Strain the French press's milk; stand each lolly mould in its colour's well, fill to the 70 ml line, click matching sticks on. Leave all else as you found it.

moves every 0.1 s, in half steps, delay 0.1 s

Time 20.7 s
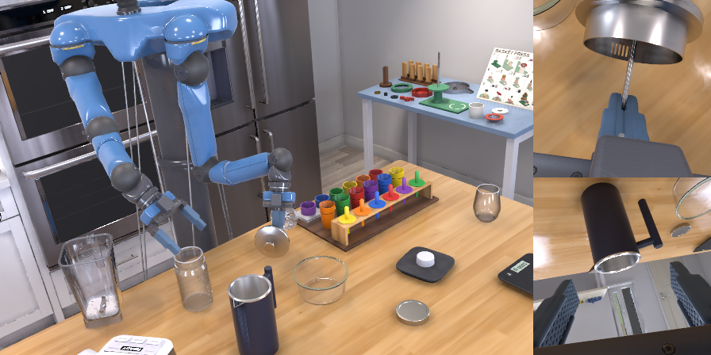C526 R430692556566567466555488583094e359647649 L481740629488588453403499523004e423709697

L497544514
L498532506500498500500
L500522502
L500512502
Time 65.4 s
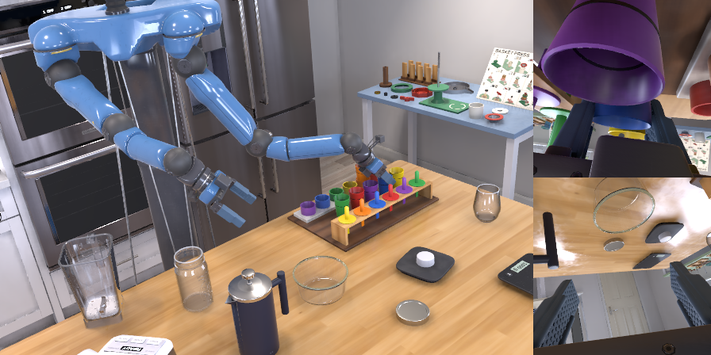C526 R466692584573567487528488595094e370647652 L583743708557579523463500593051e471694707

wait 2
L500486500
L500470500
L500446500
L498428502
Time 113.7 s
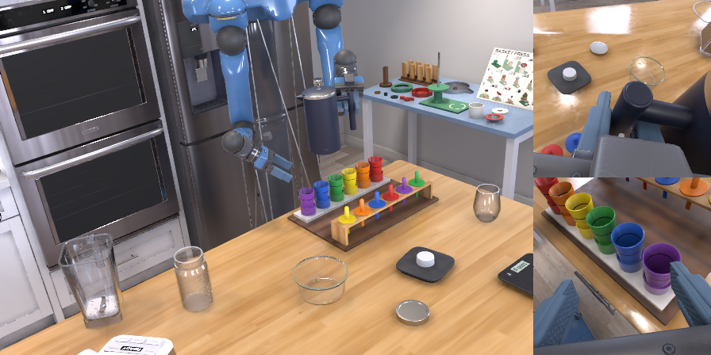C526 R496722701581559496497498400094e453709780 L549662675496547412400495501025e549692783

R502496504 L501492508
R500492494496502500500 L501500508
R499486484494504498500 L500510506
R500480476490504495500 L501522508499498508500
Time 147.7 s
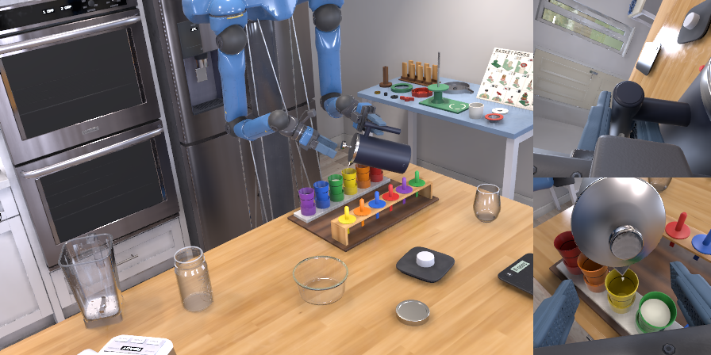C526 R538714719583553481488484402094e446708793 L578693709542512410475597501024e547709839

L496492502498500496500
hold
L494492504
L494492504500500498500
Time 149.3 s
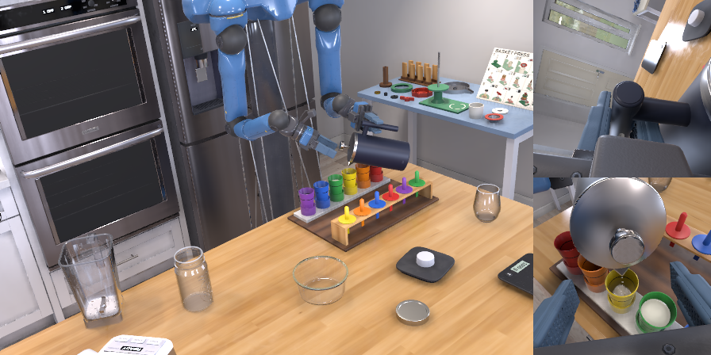C526 R538714719583553481488484402094e446708793 L577692710545510411479598500024e547709839

L498494506500496498500
hold
L500492504498498498500
L500494504
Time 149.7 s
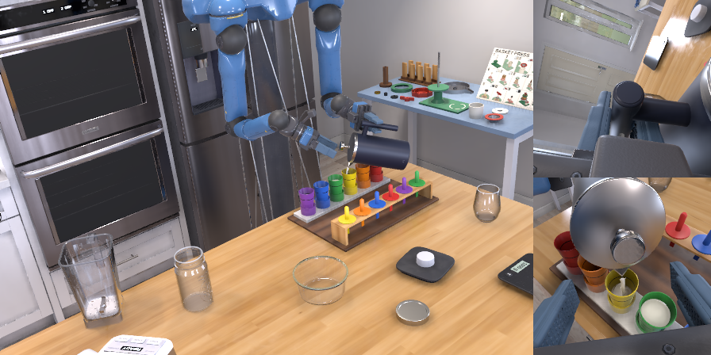C526 R538714719583553481488484402094e446708793 L577692711547510412480598500024e547709839

L498494504500498498500
L498494504
hold
hold
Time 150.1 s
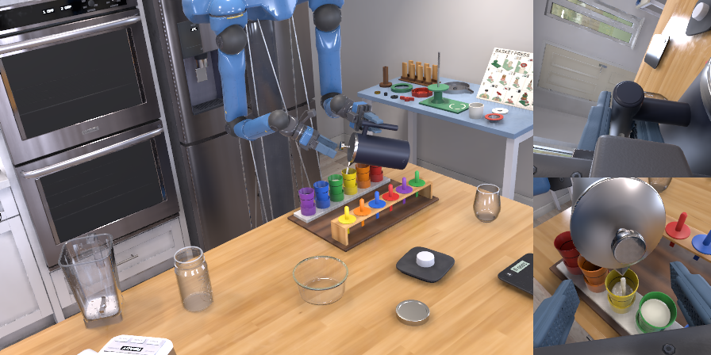C526 R538714719583553481488484402094e446708793 L577691711548510413479598500024e547709839

hold
hold
hold
R498500502
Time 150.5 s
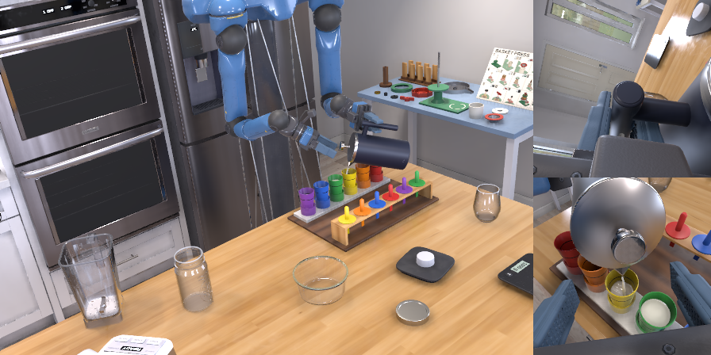C526 R538714719583553481488484402094e446708793 L577691711548510413479598500024e547709839

hold
hold
hold
hold
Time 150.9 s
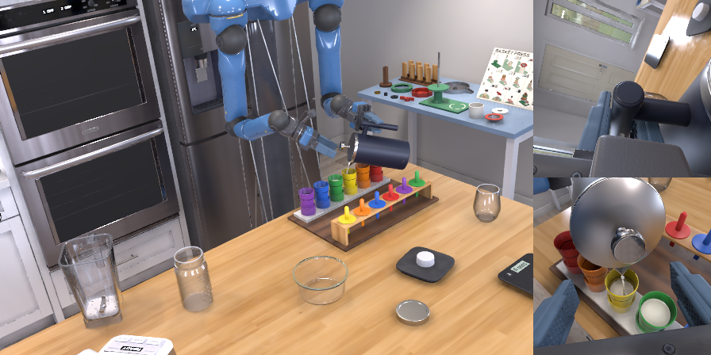C526 R538714719583553481488484402094e446708793 L577691711548510413479598500024e547709839

hold
hold
hold
hold
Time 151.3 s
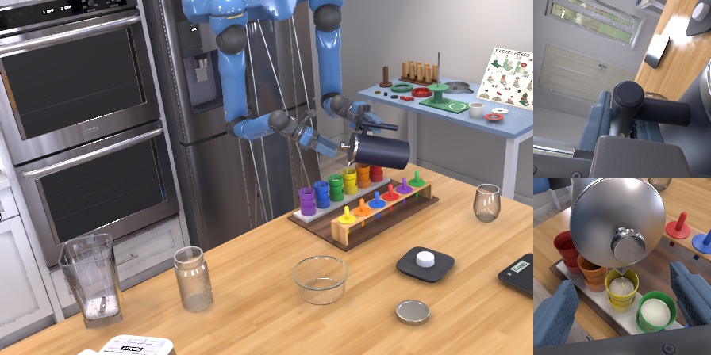C526 R538714719583553481488484402094e446708793 L577691711548510413479598500024e547709839

hold
hold
hold
hold
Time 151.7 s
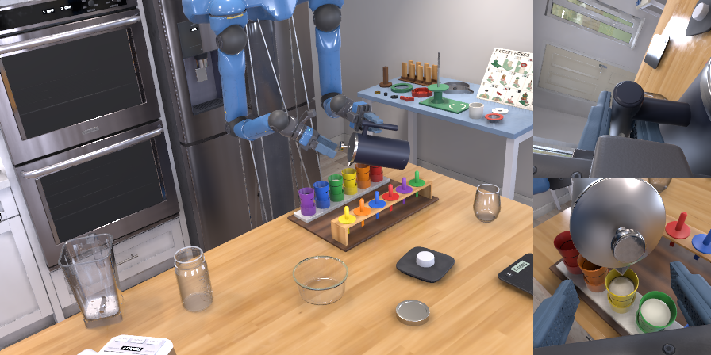C526 R538714719583553481488484402094e446708793 L577691711548510413479598500024e547709839

hold
hold
hold
hold
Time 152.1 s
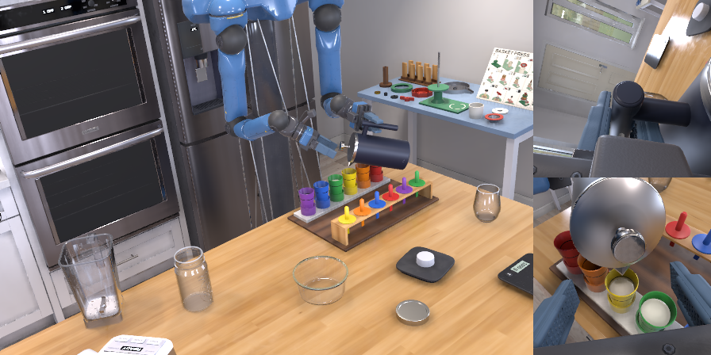C526 R538714719583553481488484402094e446708793 L577691711548510413479598500024e547709839

hold
L498494502
L498494500500504498500
L496492500
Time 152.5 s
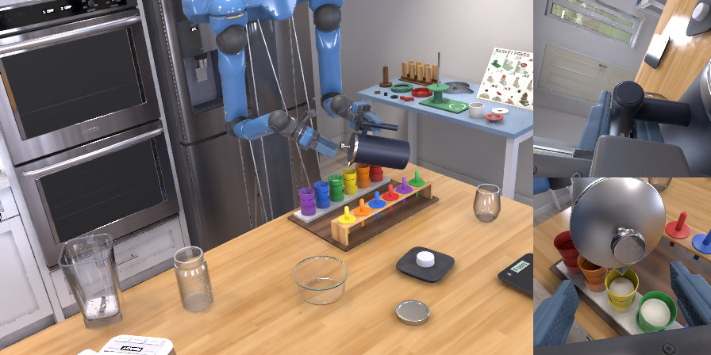C526 R538714719583553481488484402094e446708793 L577691711548510413479598500024e547709839

L498492500498504498500
L498494498498504498500
L498494498500504498500
L496494500500504498500
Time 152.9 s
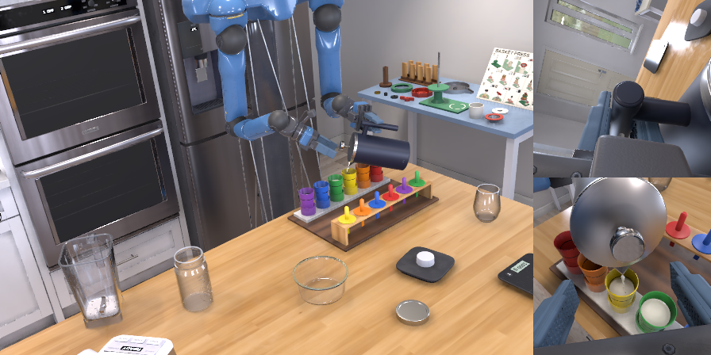C526 R538714719583553481488484402094e446708793 L577691710545509411480598500024e547709839

hold
L498494502500502498500
hold
L498494502
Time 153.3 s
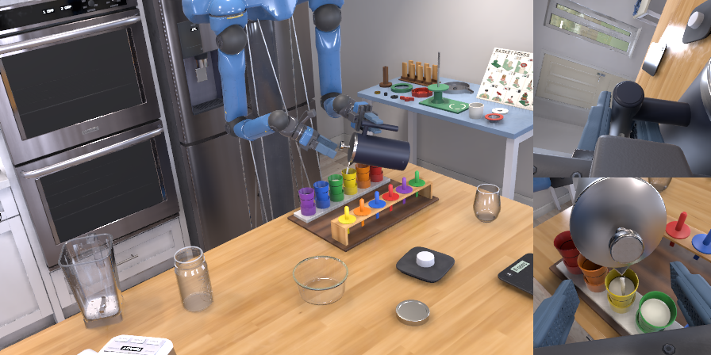C526 R538714719583553481488484402094e446708793 L576691710543510410480598501024e547709839

hold
L498494502
hold
hold
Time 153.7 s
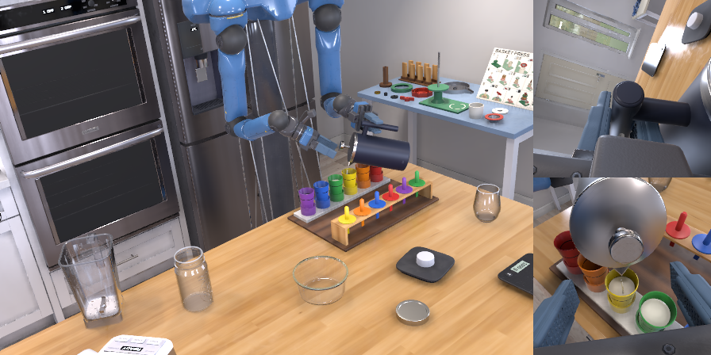C526 R538714719583553481488484402094e446708793 L576691710543510410480598501024e547709839

hold
hold
hold
hold
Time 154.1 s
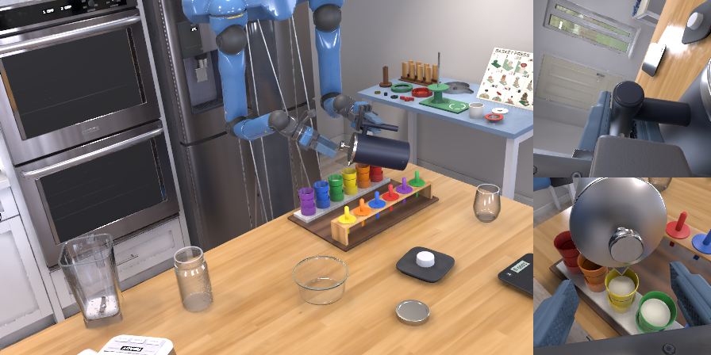C526 R538714719583553481488484402094e446708793 L576691710543510410480598501024e547709839

L502496502500500500500
L506500502500500504500
R502498504 L512502503499500508500
R508498507 L520504505499500508500
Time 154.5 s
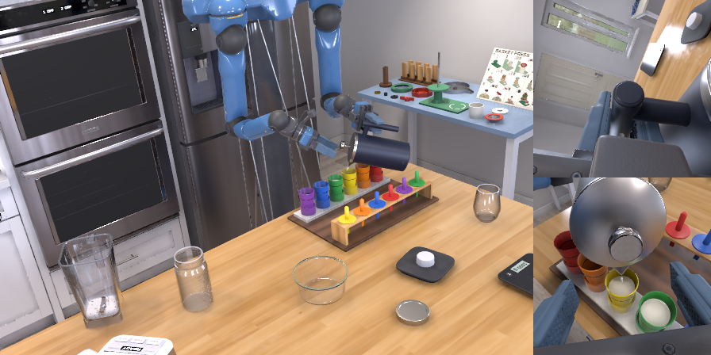C526 R538714719583553481488484402094e446708793 L577692709542511410478597501024e547709839

R517498515 L527502512500500506500
R526498522 L533502520500500504500
R530498526 L536498529500498502500
R532498528 L540494533
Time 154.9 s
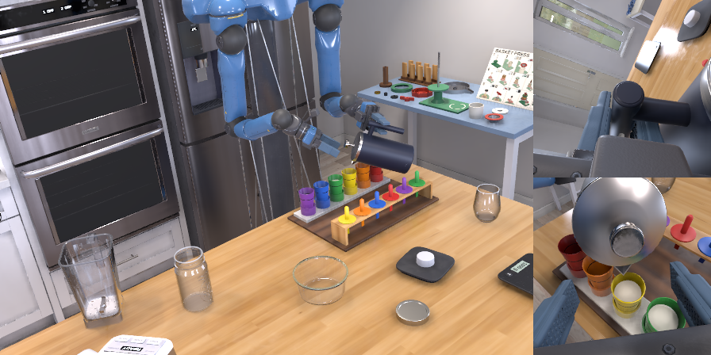C526 R543714722583553481488484402094e445708792 L584694712541514410471596501024e546708841

R534498529 L538490533
R532498526 L530492528
R522498522 L516490521498500494500
R513500515 L505486512499500490500
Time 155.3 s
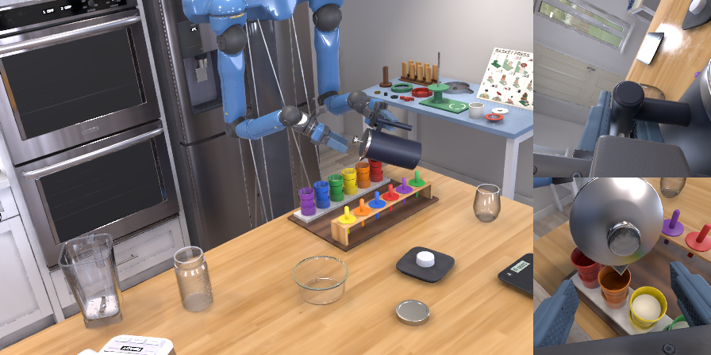C526 R550714727583553481488484402094e445708790 L591694718542514410471596501024e545708844

L493486508501500490500
R500498502 L486484503499500490500
L488488503499500492500
L492490501498500494500
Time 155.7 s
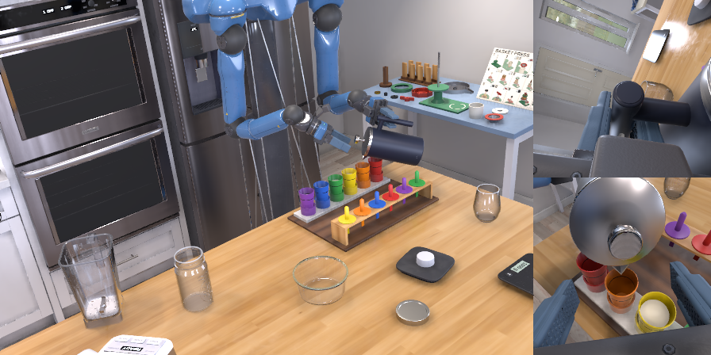C526 R552714729583553481488484402094e445708789 L591692719543511410478597501024e544708846

L494492502
L494492502
L496492504500500496500
L496492502
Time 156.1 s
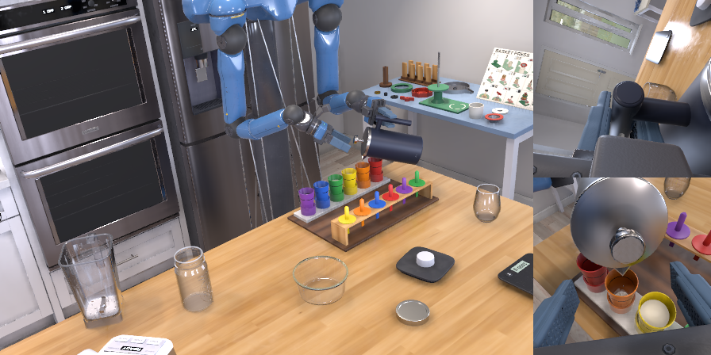C526 R552714729583553481488484402094e445708789 L590691719543510410479598501024e544708846

L494492502498502496500
L494492502498502496500
L496492504500500496500
L496492502500498496500
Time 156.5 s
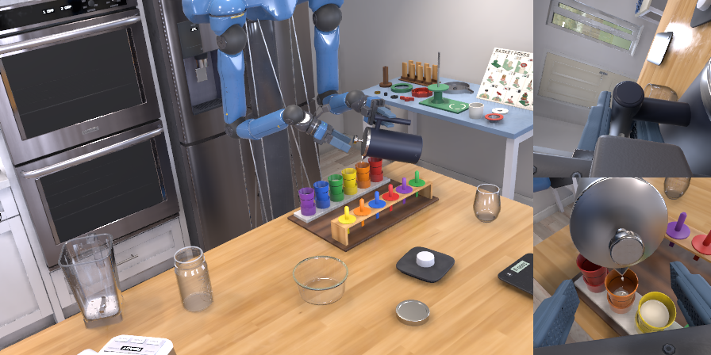C526 R552714729583553481488484402094e445708789 L589691719542509410481598501024e544708847

L496492502498500496500
L496492502498500496500
L496494504
hold
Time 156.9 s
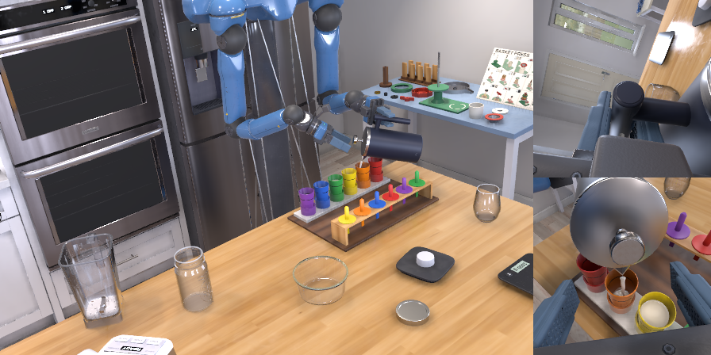C526 R552714729583553481488484402094e445708789 L589690719543508410483599501024e544708847

L498494504498498496500
L498494506
L498494506500498498500
L498492504500496498500
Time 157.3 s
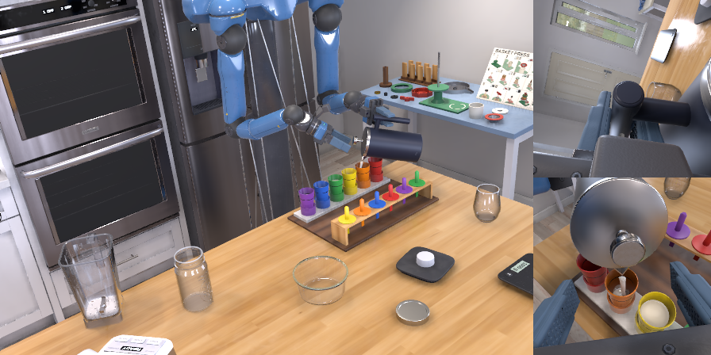C526 R552714729583553481488484402094e445708789 L588690720544507411484599500024e544708847

L498492504
L498494504498498498500
L498494506498496498500
L498494506500496498500
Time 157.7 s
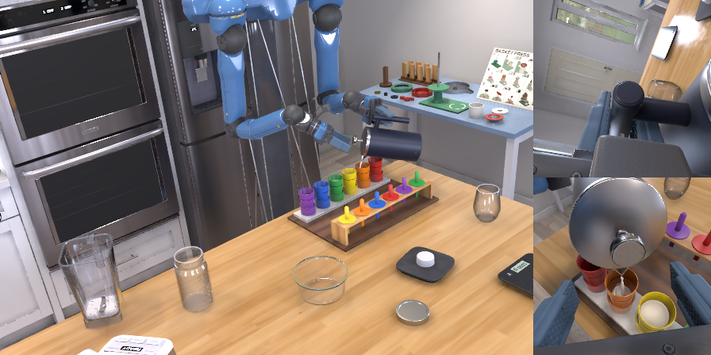C526 R552714729583553481488484402094e445708789 L589690720546507412484599500024e545708848

L500494504500498498500
hold
L498496502
L498496504500498498500
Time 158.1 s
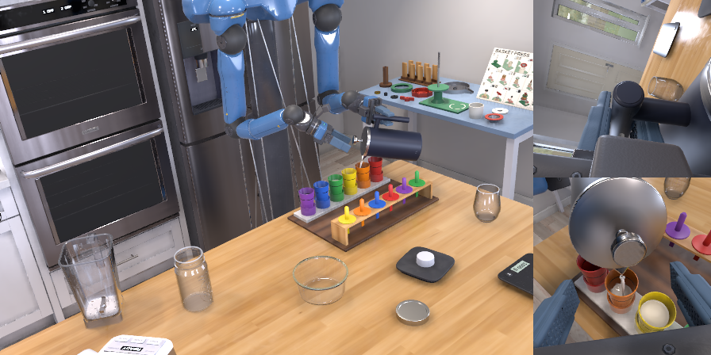C526 R552714729583553481488484402094e445708789 L589690721548507412484599499024e545708848

hold
hold
hold
hold
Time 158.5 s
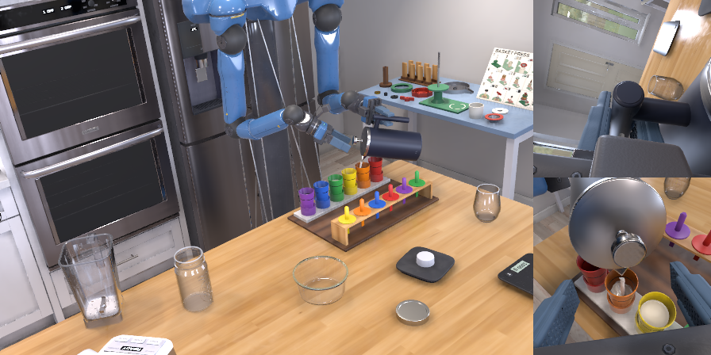C526 R552714729583553481488484402094e445708789 L589690721549507413484599500024e545708848

hold
hold
hold
hold
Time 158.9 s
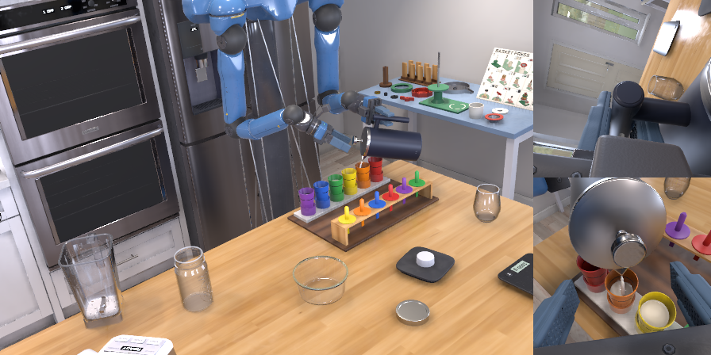C526 R552714729583553481488484402094e445708789 L589690721549507413484599500024e545708848

hold
hold
hold
hold
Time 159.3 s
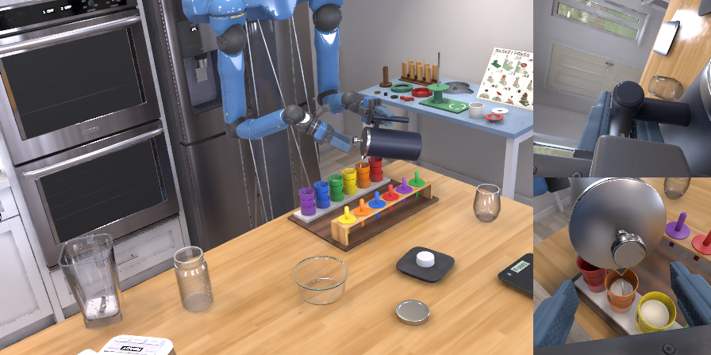C526 R552714729583553481488484402094e445708789 L589690721549507413484599500024e545708848

hold
hold
hold
hold
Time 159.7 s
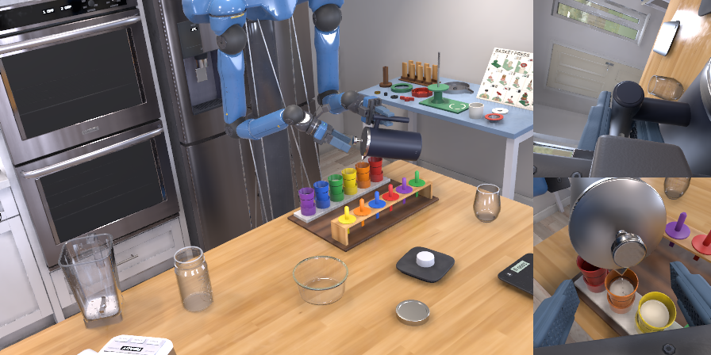C526 R552714729583553481488484402094e445708789 L589690721549507413484599500024e545708848

hold
hold
hold
hold
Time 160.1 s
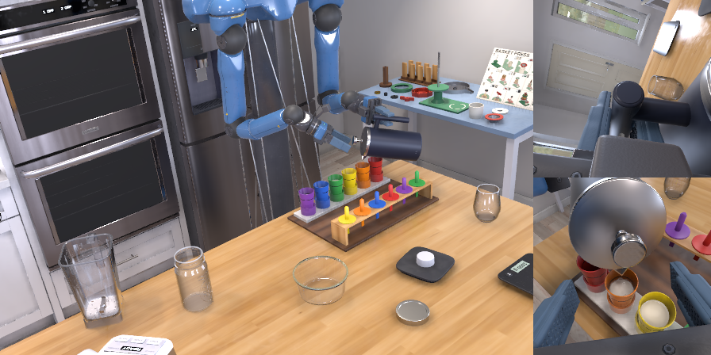C526 R552714729583553481488484402094e445708789 L589690721549507413484599500024e545708848

hold
hold
hold
hold
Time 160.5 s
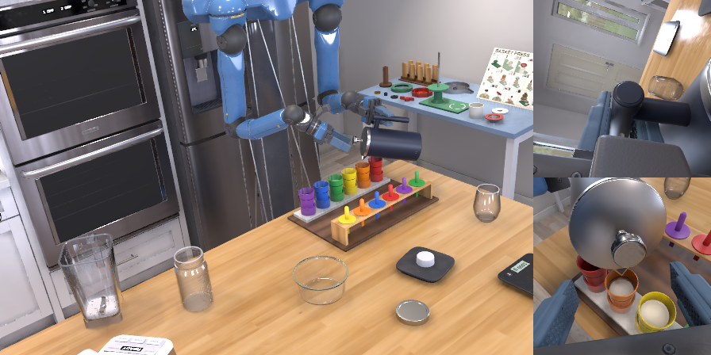C526 R552714729583553481488484402094e445708789 L589690721549507413484599500024e545708848

hold
L502496502500500500500
L506498502500500504500
R502498504 L514502503499500508500
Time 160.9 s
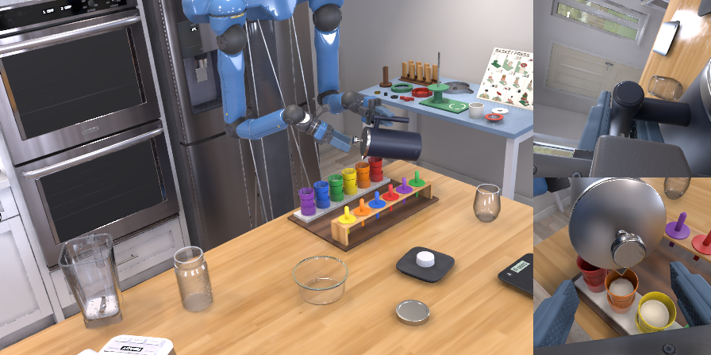C526 R552714729583553481488484402094e445708789 L589690721549508413484599500024e545708848

R507498509 L522504506499500510500
R517500515 L529502514500502506500
R524500522 L535500521500504502500
R530498526 L538498527500504500500
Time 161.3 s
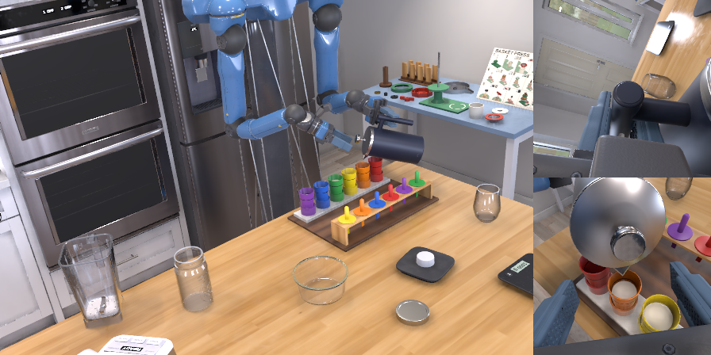C526 R554714730583553481488484402094e446708789 L594692722547511412476597500024e544708847

R534496529 L538494529500504500500
R534498529 L536492527500504498500
R530500526 L528490522498502496500
R522498522 L513488517499502492500
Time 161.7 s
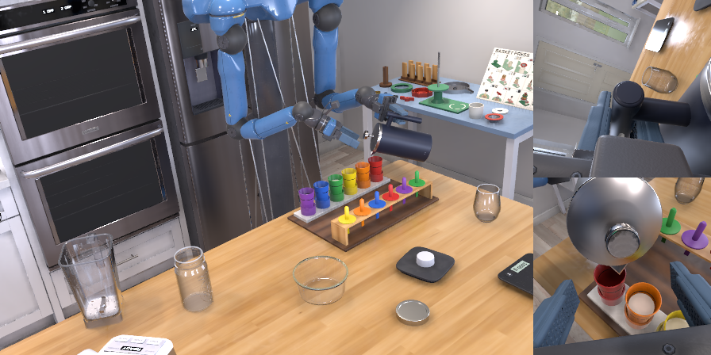C526 R562714736583553481488484402094e448708786 L602692727543512411475597501024e541707848

R513498515 L497486510501500490500
R504498506 L488486505499500488500
R500498504 L484486503499502490500
L488490503500500494500
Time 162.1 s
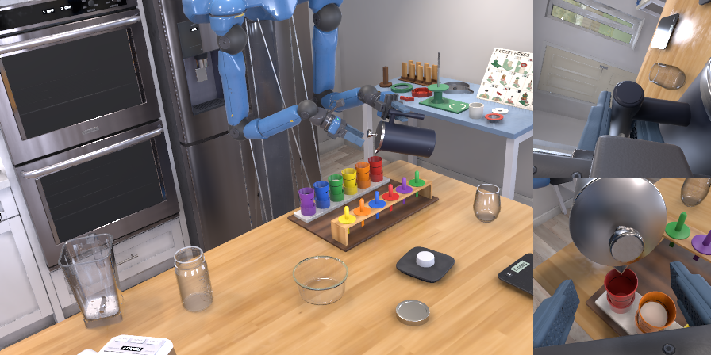C526 R566714739583553481488484402094e449709785 L603691730543509410482598501024e539707849

L494490502498500494500
L496494500
L496494502
L494492502500500496500
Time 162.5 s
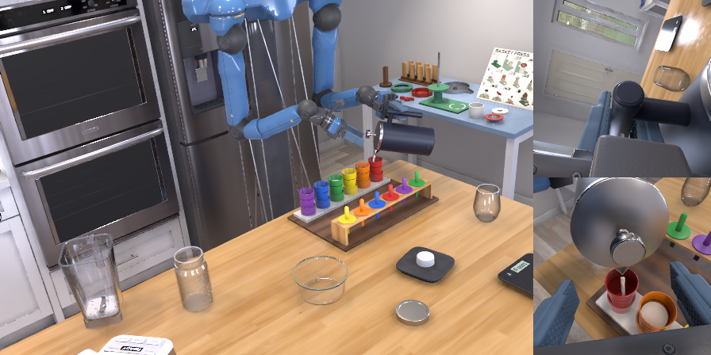C526 R566714739583553481488484402094e449709785 L602690730543507410484599500024e539707850

L494492502
L494492502498500496500
L494494504500500496500
L496492502500500496500
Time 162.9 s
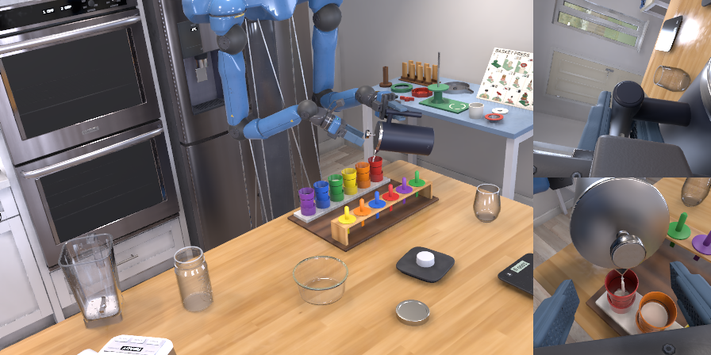C526 R566714739583553481488484402094e449709785 L601690730543506410486599500024e539707851

L496492502498500496500
L496492502498500496500
L494494502500500496500
hold
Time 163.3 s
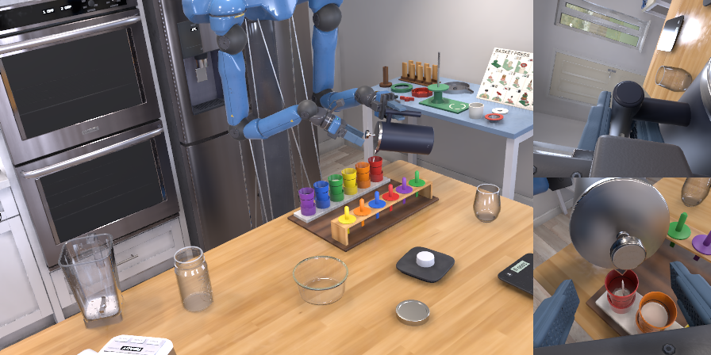C526 R566714739583553481488484402094e449709785 L601689730543506410487599500024e539707851

L496492502498500496500
L496492504
L496494504500498496500
hold
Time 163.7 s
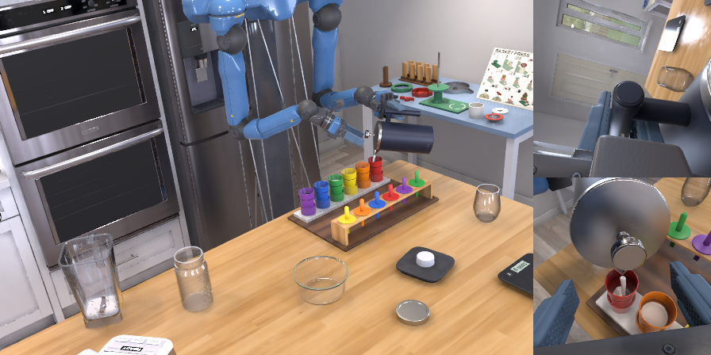C526 R566714739583553481488484402094e449709785 L600689730543505410489599500024e539707851

L498494504498498496500
L498494504
L496494504500498498500
L498494504500496498500
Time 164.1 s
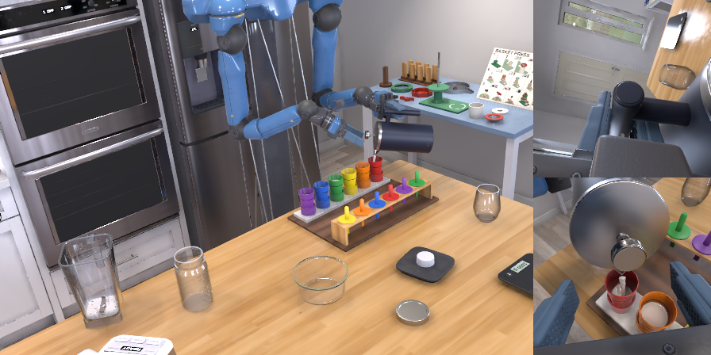C526 R566714739583553481488484402094e449709785 L600689730545504411490599500024e539707852

L498494504
L498494504498498498500
L498494504498496498500
L498494504500496498500
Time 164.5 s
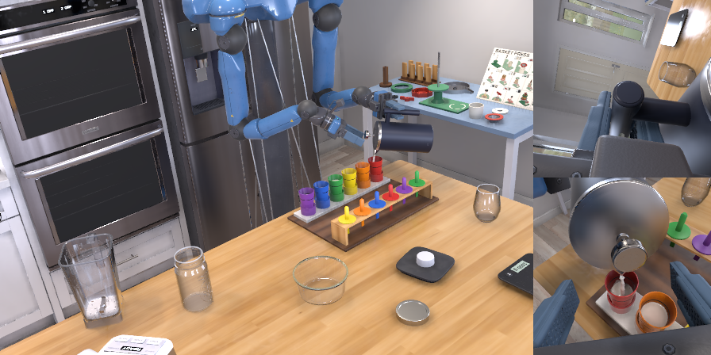C526 R566714739583553481488484402094e449709785 L600689731547504412490599500024e539707853

L498494504500498498500
hold
hold
hold
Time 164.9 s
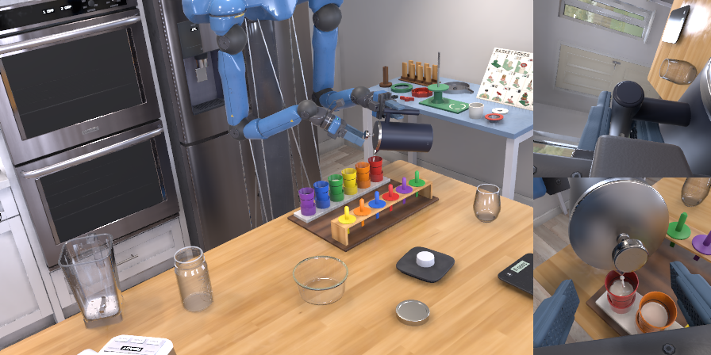C526 R566714739583553481488484402094e449709785 L600689731549505413490599500024e539706853

hold
hold
hold
hold
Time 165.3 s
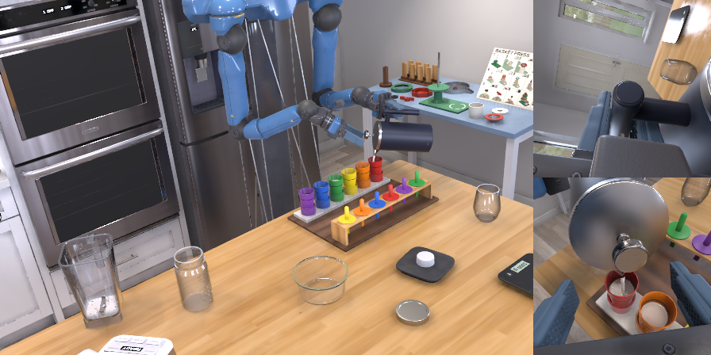C526 R566714739583553481488484402094e449709785 L600689731549505413490599500024e539706853

hold
hold
hold
hold
